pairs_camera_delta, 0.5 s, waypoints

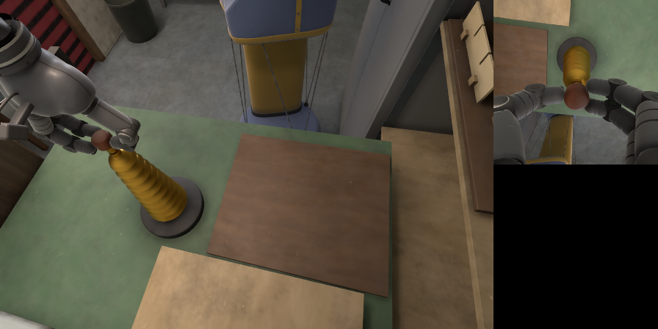R -233 -34 452, 11 47 88, -98 -11 18, 25, tips 0 -25 159, 15 22 160, -15 23 160. Base. Camera 1624, -10 -47 -88

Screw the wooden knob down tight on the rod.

position x=+0 y=-1 z=+1 rotation rx=-3.7 ry=-15.1 rz=-28.3 grip=-19 thumb thumb_x=+0 thumb_y=+12 thumb_z=-7 index index_x=+0 index_y=-13 index_z=-5 middle middle_x=+0 middle_y=-12 middle_z=-5
